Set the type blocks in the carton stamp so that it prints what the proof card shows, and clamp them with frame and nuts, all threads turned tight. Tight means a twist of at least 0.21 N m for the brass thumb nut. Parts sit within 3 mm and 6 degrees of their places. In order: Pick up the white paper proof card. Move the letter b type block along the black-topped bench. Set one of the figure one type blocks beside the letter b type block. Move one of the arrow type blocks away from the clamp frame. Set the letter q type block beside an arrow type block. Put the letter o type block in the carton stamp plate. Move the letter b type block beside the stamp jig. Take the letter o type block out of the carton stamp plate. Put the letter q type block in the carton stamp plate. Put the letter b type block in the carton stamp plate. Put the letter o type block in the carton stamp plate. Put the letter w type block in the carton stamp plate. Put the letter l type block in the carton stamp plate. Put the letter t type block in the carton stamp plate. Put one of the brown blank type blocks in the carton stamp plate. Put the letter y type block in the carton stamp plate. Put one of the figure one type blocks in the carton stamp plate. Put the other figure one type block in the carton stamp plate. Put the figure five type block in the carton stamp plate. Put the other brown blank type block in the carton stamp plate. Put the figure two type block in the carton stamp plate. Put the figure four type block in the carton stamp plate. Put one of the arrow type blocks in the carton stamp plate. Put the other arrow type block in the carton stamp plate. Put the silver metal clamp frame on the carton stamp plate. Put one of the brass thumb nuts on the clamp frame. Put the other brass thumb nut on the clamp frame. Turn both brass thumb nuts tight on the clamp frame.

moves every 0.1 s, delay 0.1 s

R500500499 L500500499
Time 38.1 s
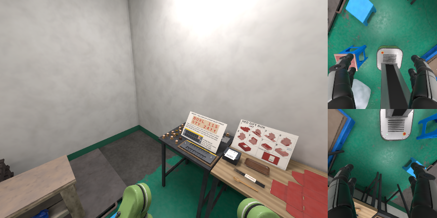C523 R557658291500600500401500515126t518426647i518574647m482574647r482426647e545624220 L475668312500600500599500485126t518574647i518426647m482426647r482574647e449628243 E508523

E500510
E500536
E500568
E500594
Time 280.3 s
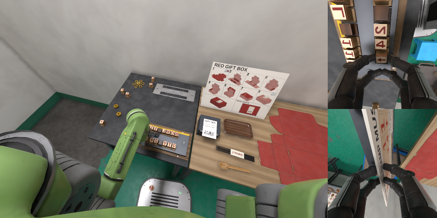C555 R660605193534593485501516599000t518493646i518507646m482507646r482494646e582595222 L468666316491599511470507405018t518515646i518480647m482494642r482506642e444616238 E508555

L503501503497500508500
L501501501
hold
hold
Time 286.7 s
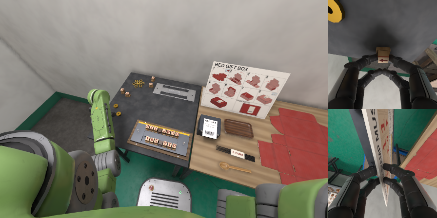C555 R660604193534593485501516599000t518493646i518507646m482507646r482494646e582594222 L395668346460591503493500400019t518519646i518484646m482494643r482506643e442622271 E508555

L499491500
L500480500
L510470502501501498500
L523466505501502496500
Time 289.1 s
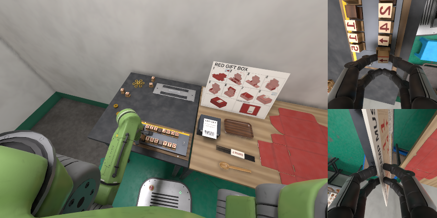C555 R660604193534593485501516599000t518493646i518507646m482507646r482494646e582594222 L461662319495598519474517405018t518519646i518484646m482494643r482506643e444615234 E508555

hold
L500503501499500501500
L501505501499500502500
L500505500
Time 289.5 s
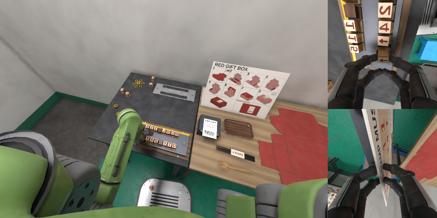C555 R660604193534593485501516599000t518493646i518507646m482507646r482494646e582594222 L461663319494598519474516405018t518519646i518484646m482494643r482506643e444615234 E508555

L498505498500500501500
L499504497501499505500
L501504497502499511500
L503505499498500516500
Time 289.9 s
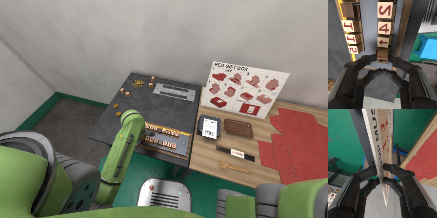C555 R660604193534593485501516599000t518493646i518507646m482507646r482494646e582594222 L461663319488597520474516405018t518517645i518483646m482494643r482506643e443615234 E508555

L504506502493500518500
L505504505493500517500
L505503504494500514500
L503502502497500508500
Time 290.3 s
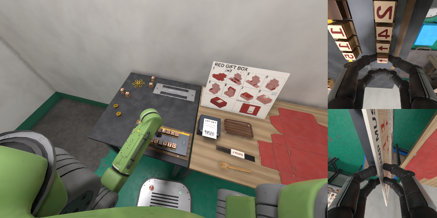C555 R660604193534593485501516599000t518493646i518507646m482507646r482494646e582594222 L463665319462592512471500404018t518518646i518483646m482494643r482506643e446614247 E508555

L501501501
hold
Le502519503
Le502519503
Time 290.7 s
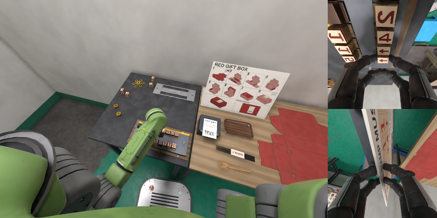C555 R660604193534593485501516599000t518493646i518507646m482507646r482494646e582594222 L464665319460591511471499404018t518518646i518484646m482494643r482506643e447614248 E508555

hold
Lt500490496i500515495m500509496r500491496
Lt500497499i500505499m500503499r500497499
Lt500501500i500499500m500499500r500501500
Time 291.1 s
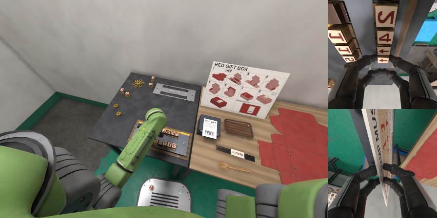C555 R660604193534593485501516599000t518493646i518507646m482507646r482494646e582594222 L464665319460591511471499404019t518519646i518484646m482494643r482506643e447614248 E508555

Lt500501500m500499500r500501500
Lt500501500i500498500m500498500r500502500
Lt500502500i500497500m500498500r500502500
Lt500505500i500494500m500492501r500508501
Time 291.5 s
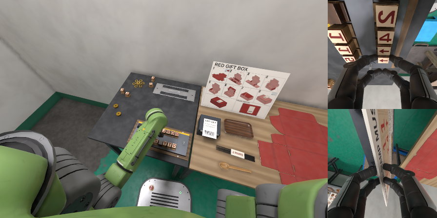C555 R660604193534593485501516599000t518493646i518507646m482507646r482494646e582594222 L464665319460591511471499404024t518521646i518482646m482492644r482508644e447614248 E508555

Lt500510500i500491500m500483502r500517502
Lt500508500m500483502r500517502
Lt500503500
Lt500499500m500493501r500507501
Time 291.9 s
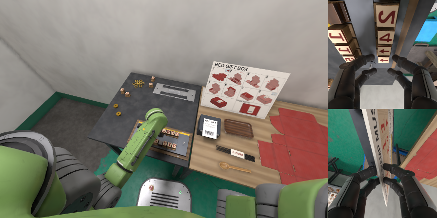C555 R660604193534593485501516599000t518493646i518507646m482507646r482494646e582594222 L464665319460591511471499404040t518530646i518473646m482476646r482524646e447614248 E508555

Lt500498500
L499498500i500499500
L499490500
L500480502
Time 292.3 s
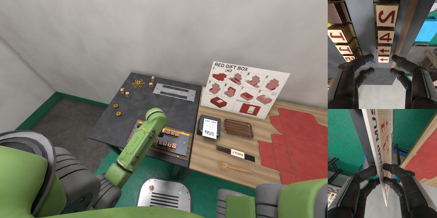C555 R660604193534593485501516599000t518493646i518507646m482507646r482494646e582594222 L464664319460591511471499404040t518528646i518472646m482473646r482527646e447613248 E508555

L504472510503496498500
L510470522507491495500
L519481538511485491500
L526494552515480487500
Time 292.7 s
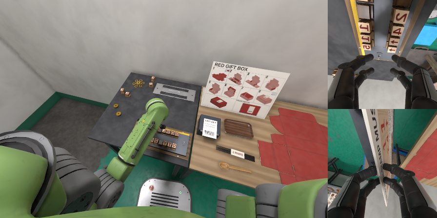C555 R660604193534593485501516599000t518493646i518507646m482507646r482494646e582594222 L468653326464592515480508402040t518528646i518472646m482473646r482527646e450610252 E508555

L530500558517478485500
L531500560517477484500
L531500559516477482500
L530500558515477481500
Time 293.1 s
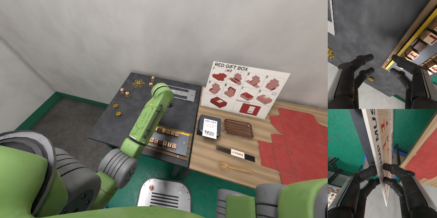C555 R660604193534593485501516599000t518493646i518507646m482507646r482494646e582594222 L484653354479594527524531408040t518528646i518472646m482473646r482527646e460610272 E508555

L530500558515477481500
L531500559514477480500
L530500558513478479500
L530500558512478478500
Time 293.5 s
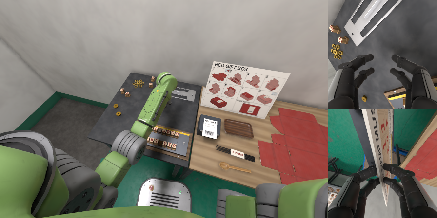C555 R660604193534593485501516599000t518493646i518507646m482507646r482494646e582594222 L498653381495592539563533430040t518528646i518472646m482473646r482527646e467608288 E508555

L530501558511478477500
L530501558510478476500
L529507555509480477500
L527514550508482478500
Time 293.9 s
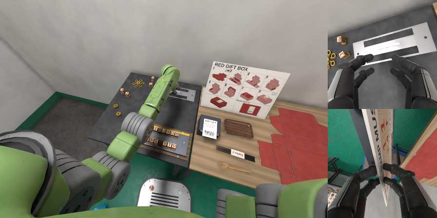C555 R660604192534593485501516599000t518493646i518507646m482507646r482494646e582594222 L511653403508587549588517455040t518528646i518472646m482473646r482527646e472603300 E508555

L519520535506487483500
L510521520504493490500
L503514508502497495500
L500504501
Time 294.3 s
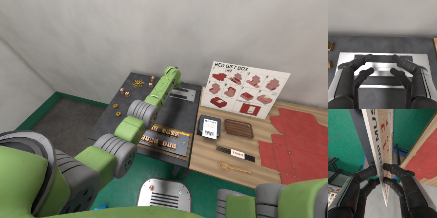C555 R659604192534593485501516599000t518493646i518507646m482507646r482494646e582594221 L519661417516582556596500472040t518528646i518472646m482473646r482527646e477599312 E508555

L499501498
hold
hold
hold
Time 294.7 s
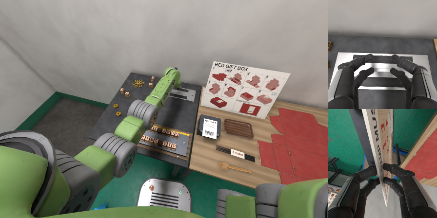C555 R660604192534593485501516599000t518493646i518507646m482507646r482494646e582594221 L519662417516581556596500472040t518528646i518472646m482473646r482527646e477599312 E508555

L499502499t500506500i500494500m500494500r500506500
L500505499t500511500i500489500m500488500r500512500
L500507499t500516500i500484500m500483500r500517500
L499507499501501500500t500518500i500482500m500481500r500519500
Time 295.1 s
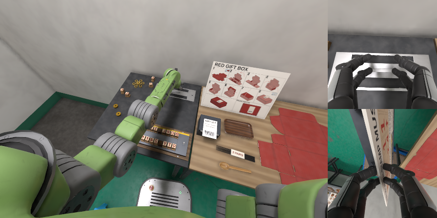C555 R660604192534593485501516599000t518493646i518507646m482507646r482494646e582594221 L519664417517581556596500472054t518535647i518466646m482466647r482534647e477599312 E508555

Rt501525484i499466478m499465477r499537472 L498509499t500518500i500481500m500481500r500519500
L498509499t500515500i500484500m500484500r500516500
L499509499
L499509499
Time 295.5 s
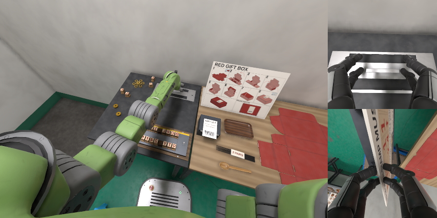C555 R660604192534593485501516599000t519493646i518507646m482507646r482494646e582594221 L519668417517581556596500471098t518557647i518443647m482443647r482557647e477601313 E508555

L499507499
L499504499
hold
L498501499
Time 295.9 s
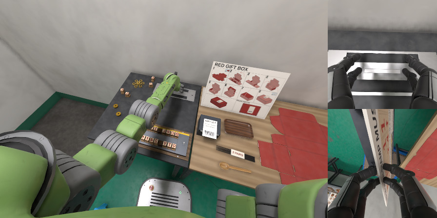C555 R660604192534593485501516599000t519493646i518507646m482507646r482494646e582594222 L520670417517581557596500471100t518559647i518442647m482441647r482558647e477601314 E508555

hold
hold
Lt500496500i500503500m500503500r500497500
Lt500490500i500509500m500508500r500492500
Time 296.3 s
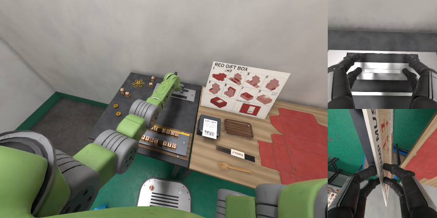C555 R660604192534593485501516599000t519493646i518507646m482507646r482494646e582594222 L519670417517581557596500471100t518558647i518442647m482442647r482559647e477601314 E508555

Lt500488500i500512500m500512500r500488500
Lt500499501i500504501m500504501r500496501
Lt500492500i500516500m500517500r500483500
Lt500482498i500530496m500532497r500467497
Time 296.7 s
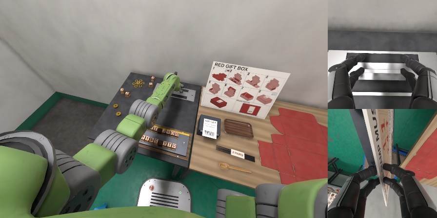C555 R660604192534593485501516599000t519493646i518507646m482507646r482494646e582594222 L520670417517581557596500471082t518550647i518452647m482449647r482552647e477601314 E508555

Lt500471496i500542491m500544492r500455492
Lt500478496m500543492r500456492
Lt500510501i500481503m500507500r500492500
Lt500521503i500467506m500504500r500494500
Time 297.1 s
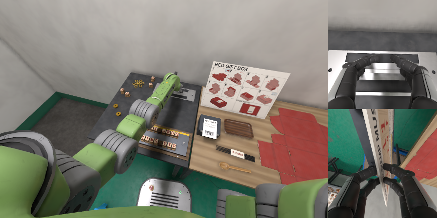C555 R659604192534593485501516599000t519493646i518507646m482507646r482494646e582594222 L520670417517581557596500471022t518525644i518487641m482451647r482551647e477601314 E508555

Lm500505500r500493500
Lt500509500i500484500m500507500r500491500
Lm500508500r500490500
Lm500509500r500489500
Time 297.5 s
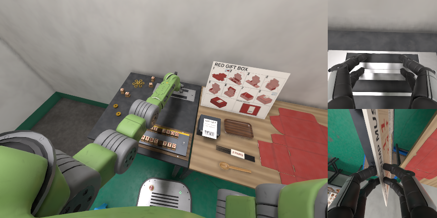C555 R659604192534593485501516599000t519493646i518507646m482507646r482494646e582594222 L520670417517581557596500471075t518546647i518455647m482450646r482551646e477601314 E508555

Lm500510500r500488500
L498498498r500487500
L498495498m500511499r500486499
L498488499m500512499r500485499
L499482500m500513499r500484499
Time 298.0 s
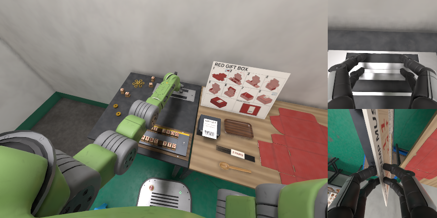C555 R659604192534593485501516599000t519493646i518507646m482507646r482494646e582594221 L519670417517581556596500471076t518546646i518454646m482449646r482551646e477601313 E508555

L499486499m500515500
Lm500516500r500484500
Lm500517500r500483500
Lm500518500r500482500
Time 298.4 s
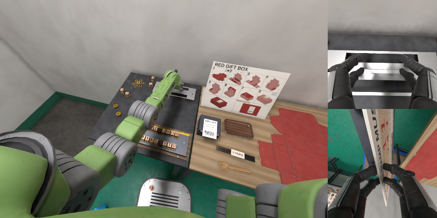C555 R659604192534593485501516599000t519493646i518507646m482507646r482494646e582594221 L519666417517581557596500471076t518546646i518454646m482449646r482550646e477600312 E508555

Lm500519499
Lm500520499r500481499
L499497499m500521499r500480499
R498494499e501496500 L499494499m500522499e501495502
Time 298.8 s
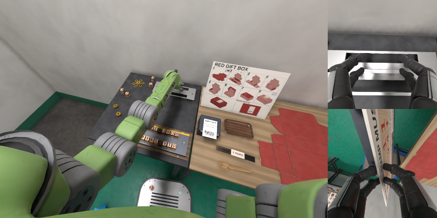C555 R659604192534593485501516599000t519493646i518507646m482507646r482494646e582594221 L519666417517581557596500471076t518546646i518454646m482449646r482550646e477600312 E508555

R498488499e501490500 L499489499m500523499r500479498e501489502
R498481499e501483500 L498482499r500478498e501482501
R498476499e501478500 L498476498m500524499r500477498e500478501
R498471499e501473500 L498471498m500525499e500476500
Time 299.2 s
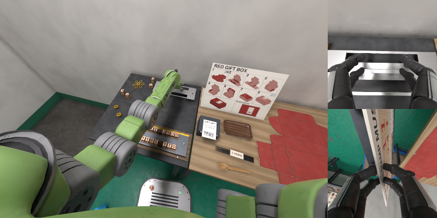C555 R659603192534593485501516599000t519493646i518507646m482507646r482494646e582592221 L519665417517581557596500471076t518546646i518454646m482449646r482550646e477599312 E508555

R498470499e501473500 L498471498m500526499r500476498e501476501
R498474499e501476500 L498475499m500527498r500475498e501476502
R498476499e501478500 L499477499e501477502
R498477499e500478500 L499478499m500528497r500474497e501478501
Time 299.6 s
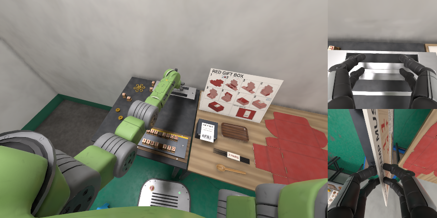C555 R660602192534593485501516599000t519493646i518507646m482507646r482494646e582592221 L519664417517581557596500471076t518546646i518454646m482450647r482550646e477599312 E508555

R498477499e500478500 L499477499m500529497r500473497e501478501
R498477499e501479500 L498477498m500530497e501478501
R498476499e501479500 L498477498r500472497e501477501
R498476498e501478500 L498478498m500531497r500471497e501477502
